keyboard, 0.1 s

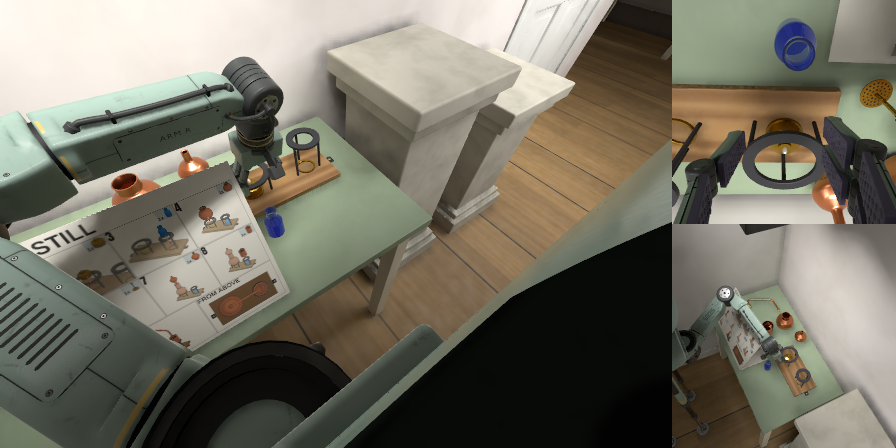R -174 455 465, -21 95 24, -80 -2 -59, 66. Base. Camera 588, 0 81 59, 100 0 0

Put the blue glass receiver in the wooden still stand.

> d8 s11 i1 q4 j1
